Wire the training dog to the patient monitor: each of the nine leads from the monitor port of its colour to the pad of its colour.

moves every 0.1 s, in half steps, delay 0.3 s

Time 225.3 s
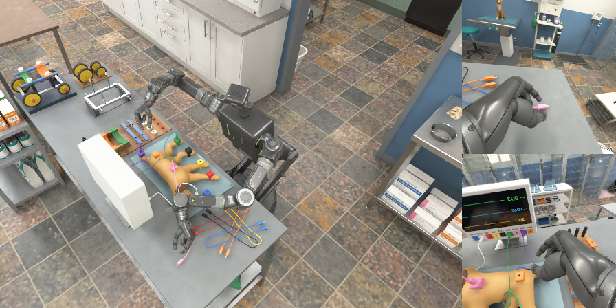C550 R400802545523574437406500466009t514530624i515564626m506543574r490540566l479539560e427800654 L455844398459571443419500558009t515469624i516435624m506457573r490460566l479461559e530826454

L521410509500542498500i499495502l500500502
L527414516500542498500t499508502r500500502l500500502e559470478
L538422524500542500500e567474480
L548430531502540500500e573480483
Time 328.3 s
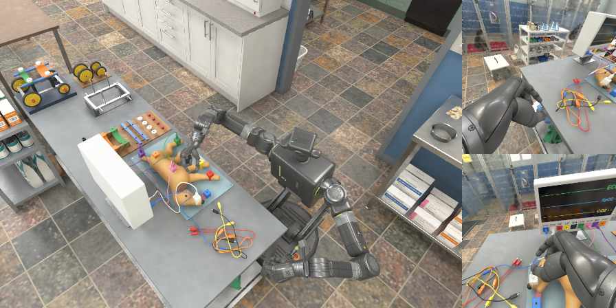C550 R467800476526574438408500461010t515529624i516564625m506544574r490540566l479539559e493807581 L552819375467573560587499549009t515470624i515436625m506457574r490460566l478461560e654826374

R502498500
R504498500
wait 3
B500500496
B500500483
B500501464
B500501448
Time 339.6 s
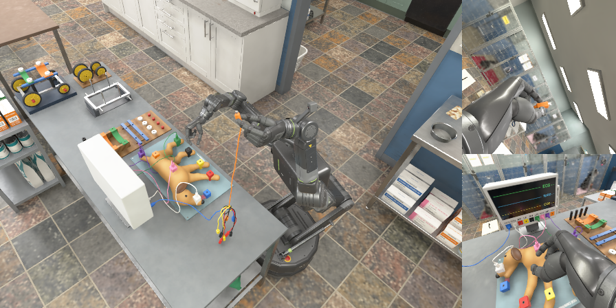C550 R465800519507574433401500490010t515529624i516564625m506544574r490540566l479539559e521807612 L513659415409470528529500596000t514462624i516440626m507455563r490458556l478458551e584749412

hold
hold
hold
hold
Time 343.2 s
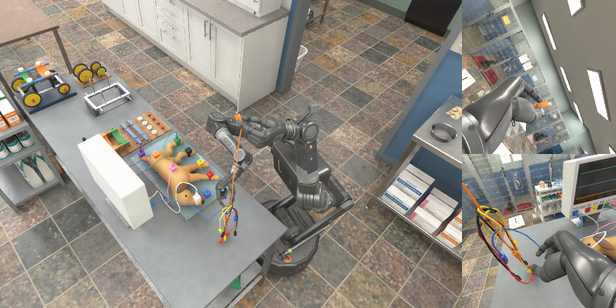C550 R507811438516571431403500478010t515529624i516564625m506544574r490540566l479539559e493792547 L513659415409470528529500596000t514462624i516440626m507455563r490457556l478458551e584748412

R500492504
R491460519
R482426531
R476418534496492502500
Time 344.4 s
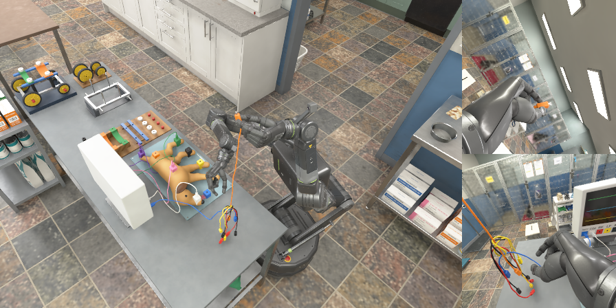C550 R499792440528564428411489455010t515529624i516564625m506544574r490540566l479539559e493794558 L513659415409470528529500596000t514462624i516440626m507455563r490457556l478458551e584749412

R484490463481466509500
R483488461481466509500
R485490461483468511500
R487488459483468511500
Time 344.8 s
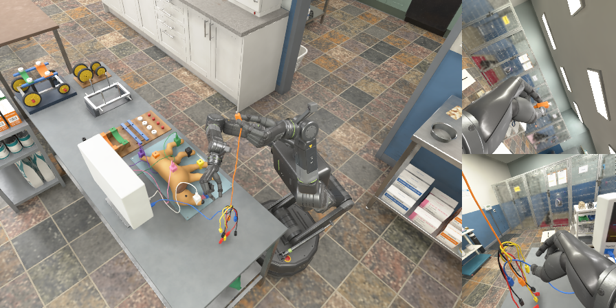C550 R495789433540558429425477438010t515529624i516564625m506544574r490540566l479539559e491800554 L513659415409470528529500596000t514462624i516440626m507455563r490457556l478458551e584749412

R489492457483468511500
R497498450485474509500
R503504446486480507500
R508504461492488505500
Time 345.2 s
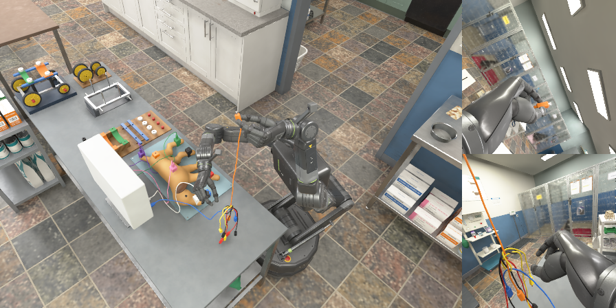C550 R492787424553552433442464426010t515529624i516564625m506544574r490540566l479539559e490809545 L513659415409470528529500596000t514462624i516440626m507455563r490457556l478458551e584749412

R505502484
hold
hold
hold
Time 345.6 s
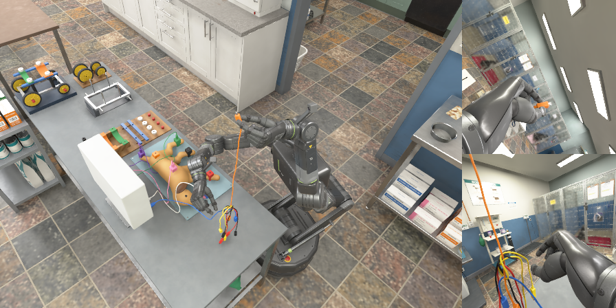C550 R493788415559550437453457423010t515529624i516564625m506544574r490540566l479539559e491815531 L513659415409470528529500596000t514462624i516440626m507455563r490457556l478458551e585749412

hold
hold
R510504493
R517510485
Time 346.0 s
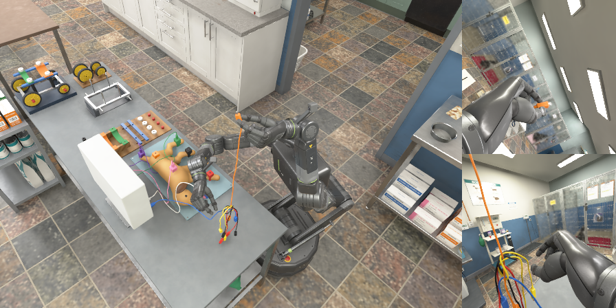C550 R493788416559550436453457423010t515529624i516564625m506544574r490540566l479539559e491815531 L513659415409470528529500596000t514462624i516440626m507455563r490457556l478458551e585748412

R523514478
R523514478
R523514480
R521514483
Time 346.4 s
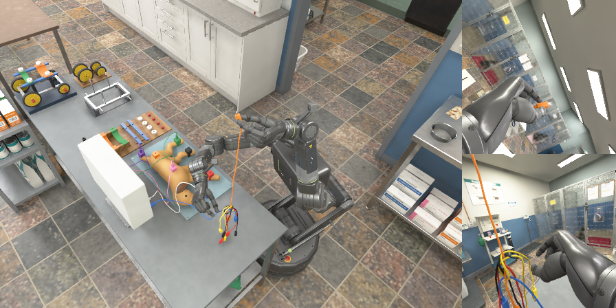C550 R494790413559550436453457423010t515529624i516564625m506544574r490540566l479539559e491815530 L513659415409470528529500596000t514462624i516440626m507455563r490457556l478458551e584749412

R515508489
hold
hold
hold
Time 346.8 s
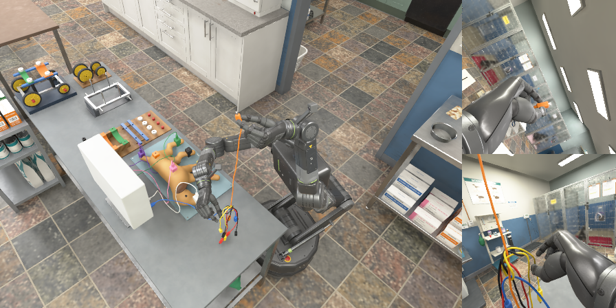C550 R498793409559550436453457423010t515529624i516564625m506544574r490540566l479539559e492816527 L513659415409470528529500596000t514462624i516440626m507455563r490457556l478458551e584749412

hold
hold
R500496504
hold
hold
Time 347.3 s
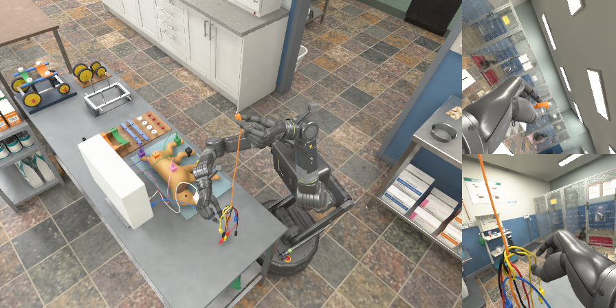C550 R499793409559550436453457423010t515529624i516564625m506544574r490540566l479539559e492817527 L513659415409470528529500596000t514462624i516440626m507455563r490457556l478458551e584749412

hold
Rt500502500i500499500
R504498500t500504500i500497500
Ri500497500
Rt500504500i500496500
Rt500503500i500496500
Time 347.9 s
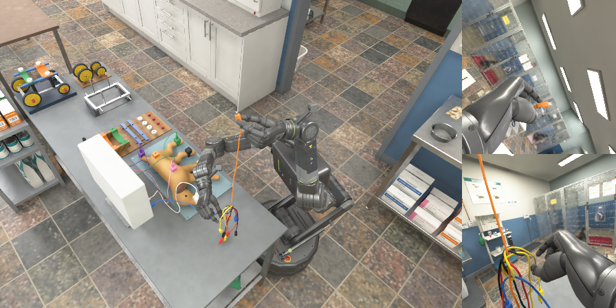C550 R498793409559550436453457423010t515529624i516564625m506544574r490540566l479539559e492817527 L513659415409470528529500596000t514462624i516440626m507455563r490457556l478458551e584749412

Rt500503500i500496500
Rt500503500i501496500
R502494502t500503500i501496500
R502480500t499504500i500496500e500484496
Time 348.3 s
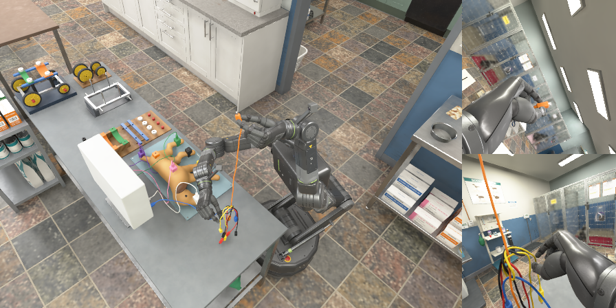C550 R499793409559550436453457423003t515534624i516559625m506544574r490540566l479539559e492817527 L513659415409470528529500596000t514462624i516440626m507455563r490457556l478458551e584749412

R504458498t500504500i500496500e503474490
R506434496t500504500i500496500e505456482
R510414495t500504500i501495499e510446475
R514398493t500505500i501494498e514430469
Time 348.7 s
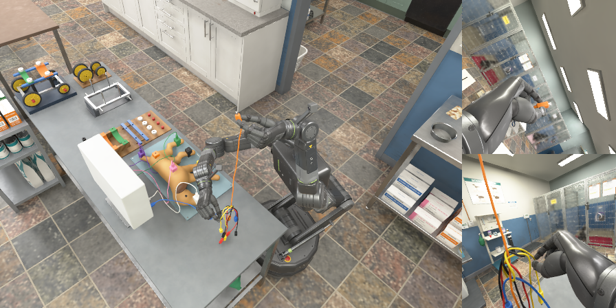C550 R499792409559550436453457423000t515538624i516555625m506544574r490540566l479539559e492815527 L513659415409470528529500596000t514462624i516440626m507455563r490457556l478458551e585749412

R515388491t500506500
R517388489t500507499
R517390491498500500500t500506499i500499500
R516410493t501508497i501493498r500500499
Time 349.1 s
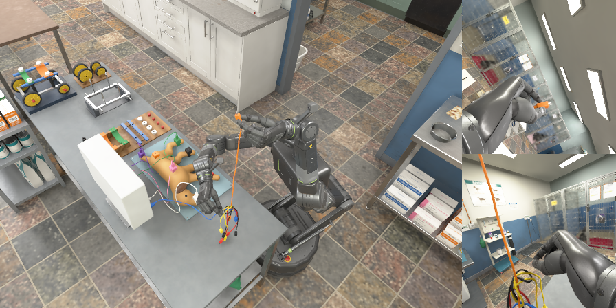C550 R500776407559550436453457423000t515540625i517552626m506544574r490540566l479539559e494805522 L513659415409470528529500596000t514462624i516440626m507455563r490457556l478458551e585748412

R512438497t501505498i501495499m501500498r500500498l500500498
R506468500t501503498
hold
R500498504500500500500m500500499
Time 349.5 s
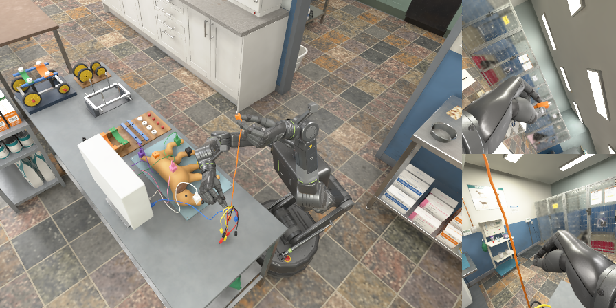C550 R503756405559550437454457423000t514543625i516554626m506544574r490540566l479539559e500790515 L513659415409470528529500596000t514462624i516440626m507455563r490457556l478458551e584749412

Ri501496499r500500499
Rt501506498m500500498l501500499
Rr500501498
Rl500501499
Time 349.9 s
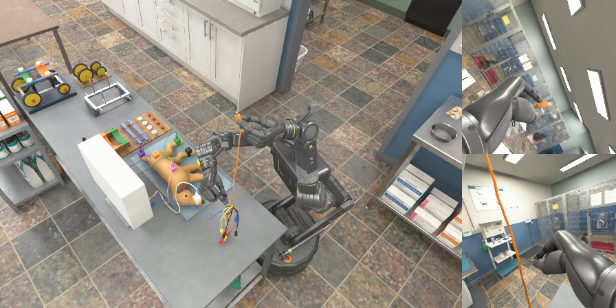C550 R504752404559550437454457423000t515541625i517552626m507544572r490540564l478539557e502788514 L513659415409470528529500596000t514462624i516440626m507455563r490457556l478458551e584749412

Rt500505498m500500499
hold
Rr500500499
Rm500500499l501500499
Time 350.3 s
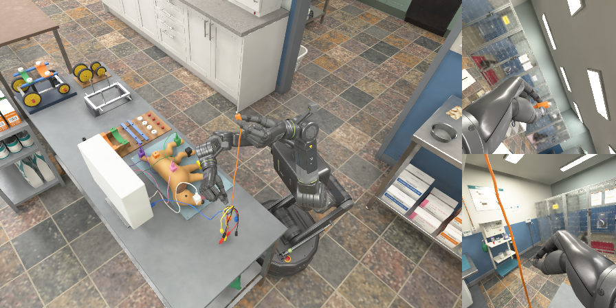C550 R504752404559550437454457423000t515541625i517552626m507544570r490541562l479540556e501788514 L513659415409470528529500596000t514462624i516440626m507455563r490457556l478458551e584749412

R492494503i500497499
R460486505t500498499i499504500m500500501r500500501l500499501
R434490506t500488500i498513501m500500504r500500502l500500502
R429522511504500500500t500484500i498521501m500500505l500500503
R443560514510502499500i498517500r500500502l500500502
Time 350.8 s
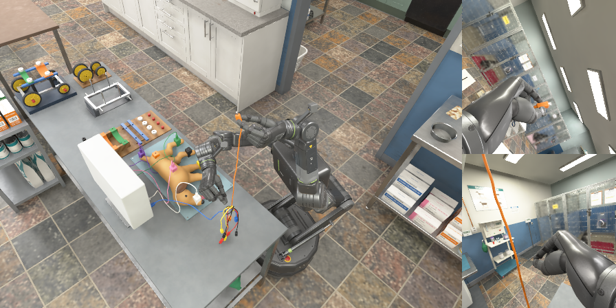C550 R502751404559550437454457423000t515540624i517552626m507544569r490541561l479540555e502787513 L513659415409470528529500596000t514462624i516440626m507455563r490457556l478458551e584749412

R461586519518504497500i499508498r500500502
R479596521526504496500t500498500l500500501
R495598522528504496500r500500502
R503598520528504496500r500499501l500499501
